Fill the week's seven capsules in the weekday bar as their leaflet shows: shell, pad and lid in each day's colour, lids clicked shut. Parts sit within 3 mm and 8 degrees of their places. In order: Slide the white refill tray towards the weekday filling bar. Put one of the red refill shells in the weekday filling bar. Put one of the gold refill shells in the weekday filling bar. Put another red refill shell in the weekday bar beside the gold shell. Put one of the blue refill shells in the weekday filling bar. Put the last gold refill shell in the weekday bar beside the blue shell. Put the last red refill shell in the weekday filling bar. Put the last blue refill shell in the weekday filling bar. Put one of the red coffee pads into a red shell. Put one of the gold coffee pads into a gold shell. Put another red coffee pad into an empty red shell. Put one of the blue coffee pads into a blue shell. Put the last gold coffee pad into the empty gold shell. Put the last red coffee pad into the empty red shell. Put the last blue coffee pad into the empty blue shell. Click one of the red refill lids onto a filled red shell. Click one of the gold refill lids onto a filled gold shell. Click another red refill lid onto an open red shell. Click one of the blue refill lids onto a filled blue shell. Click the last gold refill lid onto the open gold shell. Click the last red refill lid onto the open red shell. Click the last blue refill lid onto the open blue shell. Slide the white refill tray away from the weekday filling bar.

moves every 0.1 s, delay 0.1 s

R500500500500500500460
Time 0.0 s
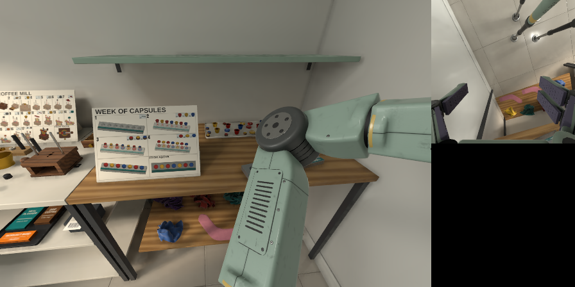C532 R579567241500600500405500530120e531540310 E516531

R498501506500498500460
R495504515500495500460
R491507528500491500460
R487509540500487500460
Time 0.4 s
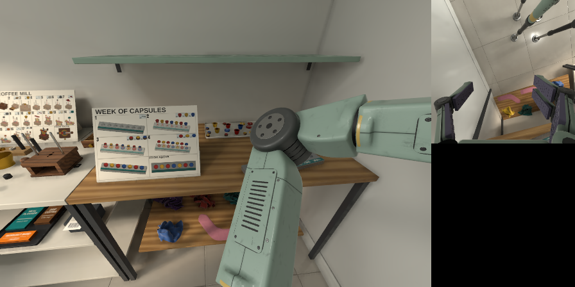C532 R577568247500600500403500523097e526542314 E516531

R484511549500484500460
R483512551500483500460e453516517
R483513553500483500460e444508510
R483513553501482501460e446505505
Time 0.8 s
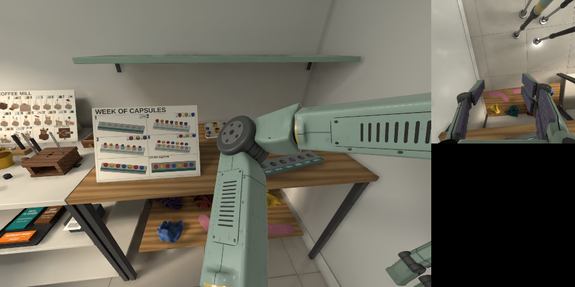C532 R570573269501600499400501499060e506549321 E516531

R483512553501482501463e447501499
R484512552501483500500e449501496
R483512553501483500500e456506496
R483512553500483500500e459502492
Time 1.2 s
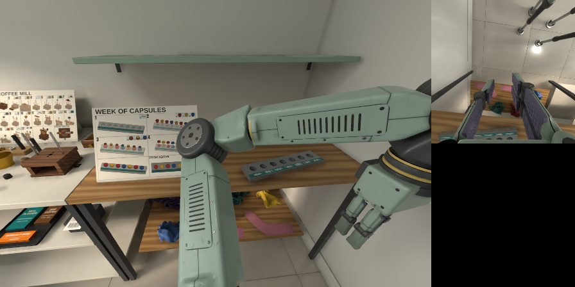C532 R564579291500600500404500474024e485551321 E516531

R483512553500482500500e462498489
R483512552501483500500e470502492
R483513553501483500500
R484513553501483500500
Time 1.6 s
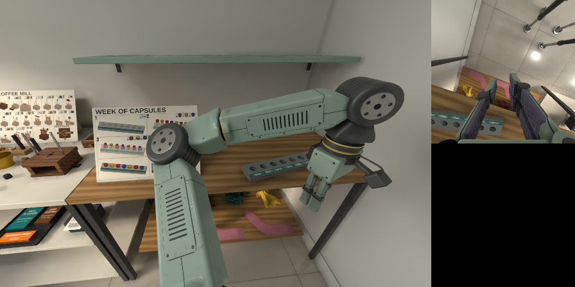C532 R557584314500600499413500450023e471553318 E516531

R484512553501482500500
R484512552501483500500
R484512552501483500500
R484512552501483500500
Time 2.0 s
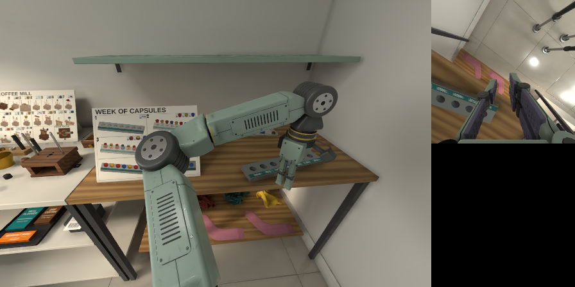C532 R550589337500600499429500430023e466557318 E516531

R484512552501482500500
R484513553501482500500
R484513553501483501500
R485512552501483501500
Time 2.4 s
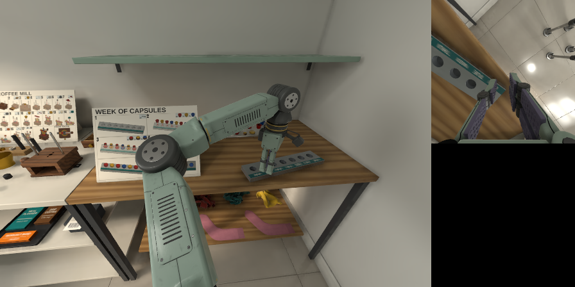C532 R543595359500600499449499414024e466559319 E516531

R486511549501484500500
R488510543501486500500
R491508533501489500500
R495505523502492500500
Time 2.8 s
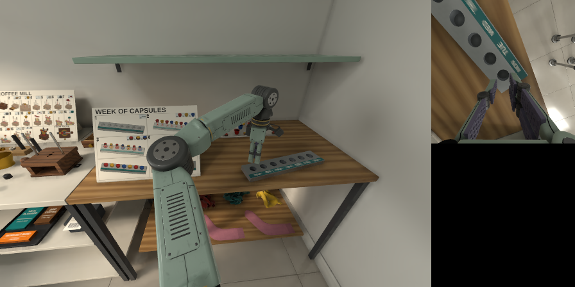C532 R537599377500600499468499405023e471561321 E516531

R498503513
R500500505501499500500
R501500501
hold
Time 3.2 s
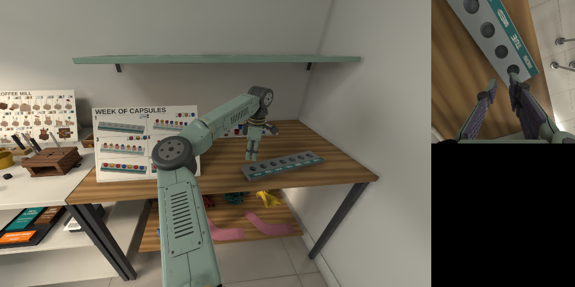C532 R536600381500600500472500404023e472562322 E516531

hold
hold
hold
B502498501
B506493504
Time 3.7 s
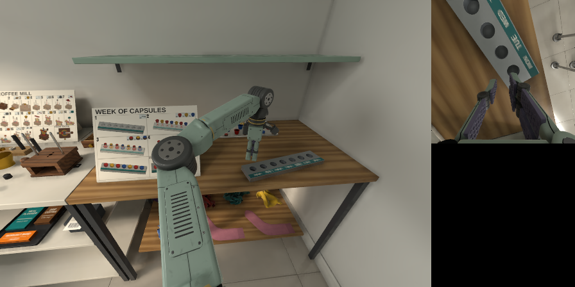C532 R537600381500600500472500404023e472562322 E516531

B510488506
B514484508
B518480511
B521476513
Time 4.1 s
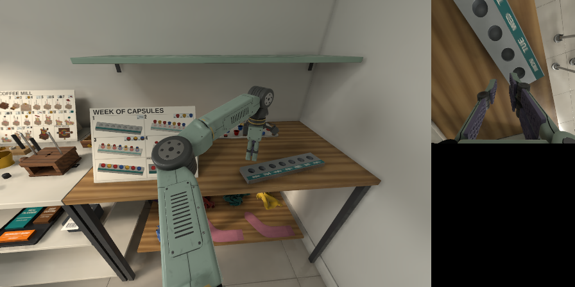C532 R537600381500600500472500404024e472562322 E516531

B524473515
B527470517
B531466519
B533464520
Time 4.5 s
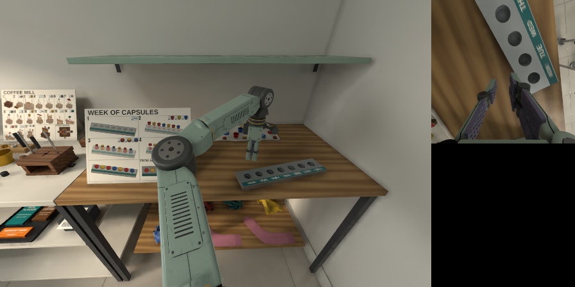C532 R537600381500600500472500404024e472562322 E516531

B535461521
B537459522
B539457524
B539457524
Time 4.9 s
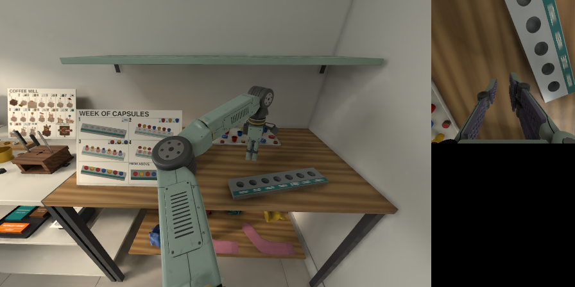C532 R536600381500600500472500404023e472562322 E516531

B539457524
B539457524
B540456524
B539457523
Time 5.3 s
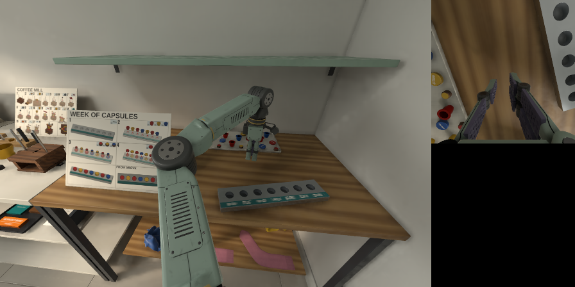C532 R537600380500600500472500404023e472562321 E516531

B538458523
B536460522
B534462521
B532464520
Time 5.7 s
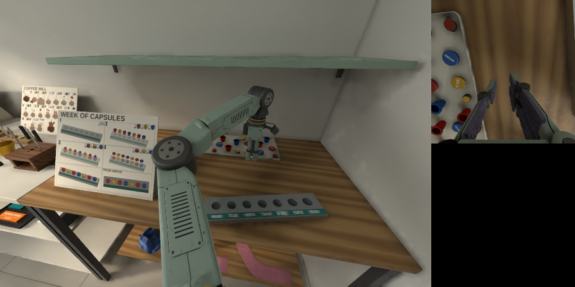C532 R537600380500600500472500404023e472562321 E516531

B531466519
B528470516
B524474514
B520478512
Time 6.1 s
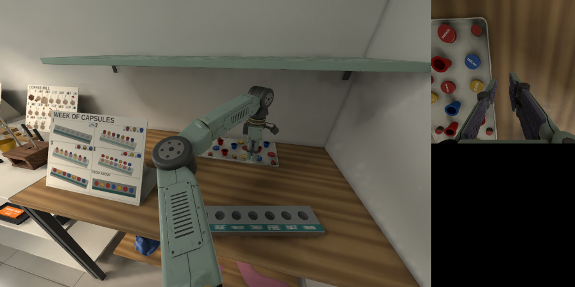C532 R537600380500600500472500404023e472562321 E516531

B517480511
B513485508
B509489506
B505494503
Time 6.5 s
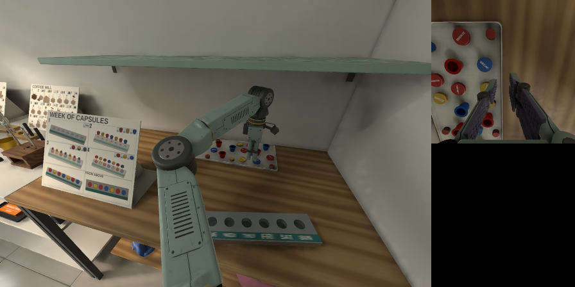C532 R537600380500600500472500404023e472562321 E516531

hold
hold
hold
E496505
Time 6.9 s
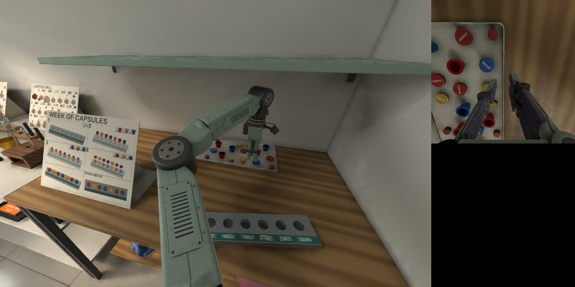C532 R537600381500600500472500404023e472562322 E516531

E482523
E466544
E457555
E465545
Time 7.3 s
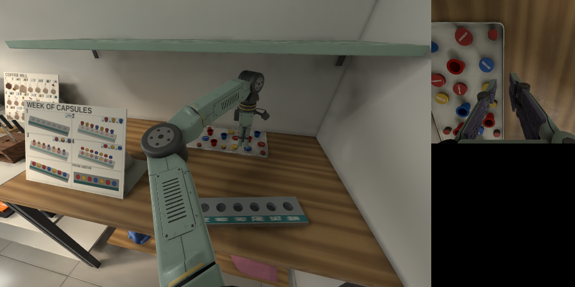C539 R520596385500600500482500402024e462558319 E510539

hold
hold
hold
hold
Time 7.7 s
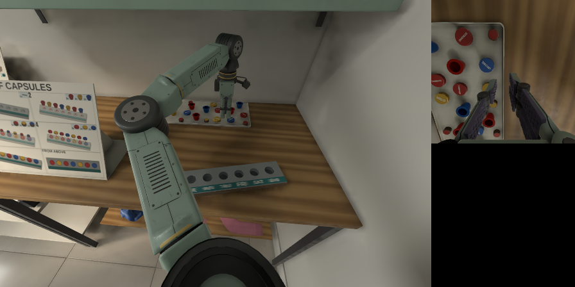C545 R508594387500600500489500401024e455555317 E506544

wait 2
R497506500
R495512499
R495518499
R497521499
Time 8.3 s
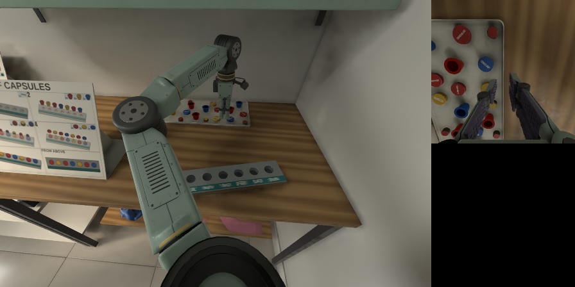C545 R507597387500600500489500401024e453558317 E506545

R499520500
R500518500
R500514500
R500510500
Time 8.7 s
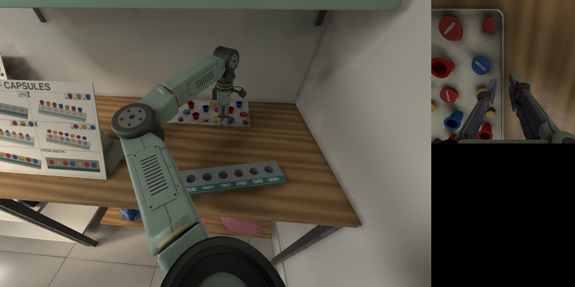C545 R506605387500600500489500401023e451561317 E506545

R500505500
R500503500
hold
hold
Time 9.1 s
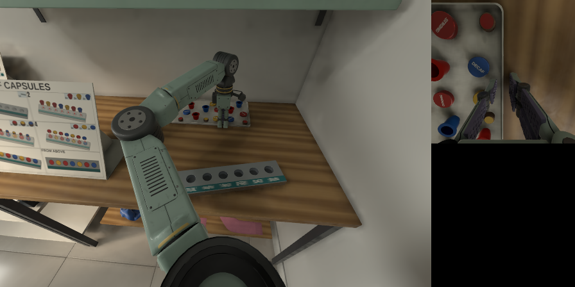C545 R506607387500600500489500401023e451562317 E506545

R500500500500500500476
hold
hold
hold
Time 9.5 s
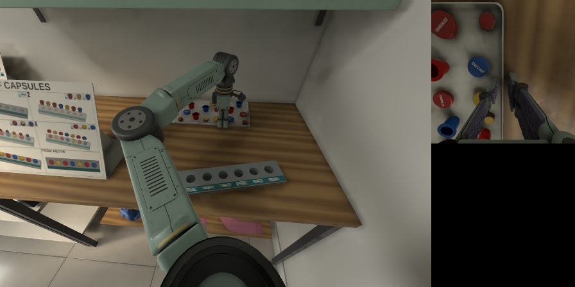C545 R506608387500600500489500401012e451562317 E506545

hold
hold
hold
hold
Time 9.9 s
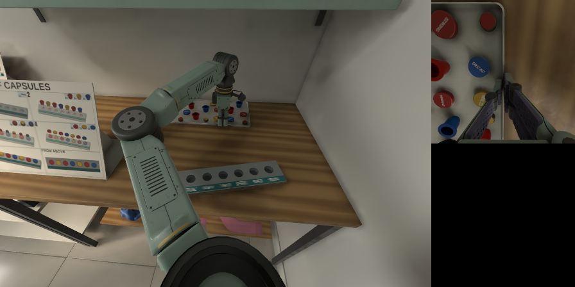C545 R506608387500600500489500401003e451562317 E506545

hold
hold
R504500496
R507500491
R511500485
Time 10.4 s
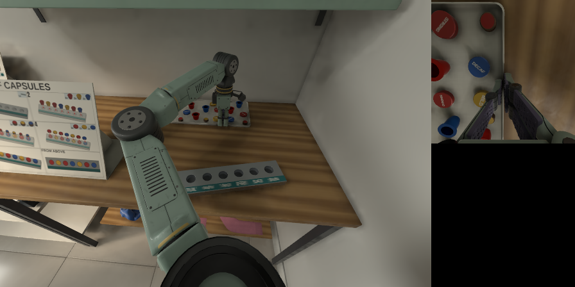C545 R507608386500600500490500401003e450562317 E506545

R513500481
R516500477
R518500475
R519500474
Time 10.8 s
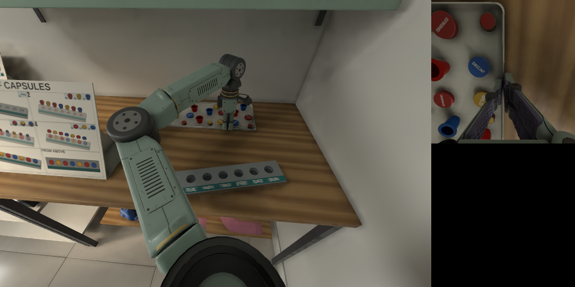C545 R513608377500600500490500401003e448562315 E506545

R518500474
R518500474
R519500474
R519500475
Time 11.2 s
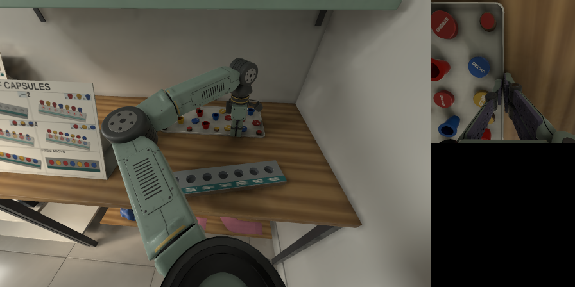C545 R520608366500600500490500401003e447561314 E506545

R519500475
R517500476
R516500478
R513500482
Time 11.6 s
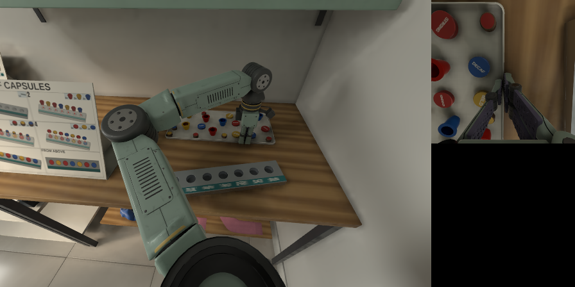C545 R528608355500600500490500401003e448559315 E506545

R511500485
R508500488
R506500492
hold
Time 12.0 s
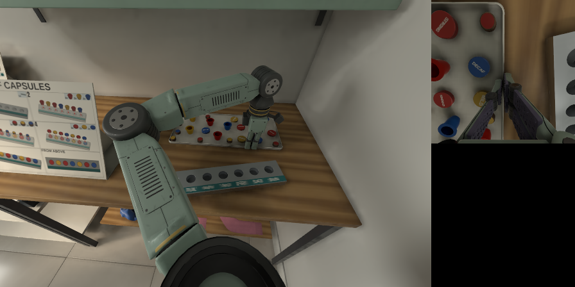C545 R532608349500600500490500401003e449559315 E506545

R501500499
hold
hold
R500500500500500500518
hold
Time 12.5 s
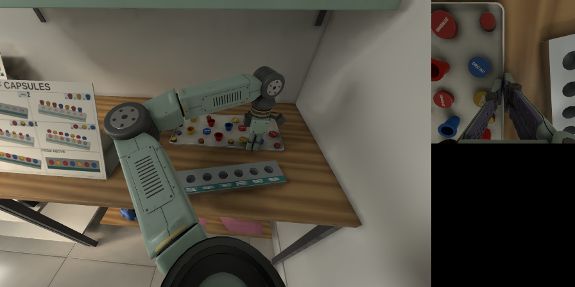C545 R532608349500600500490500401003e449559315 E506545

hold
hold
hold
hold
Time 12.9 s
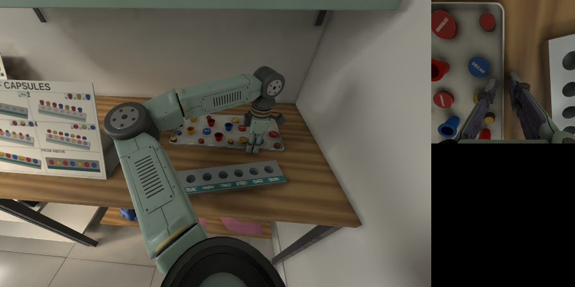C545 R532608349500600500489500401024e449559315 E506545

R500498500
R500495500
R500491500
R500487500
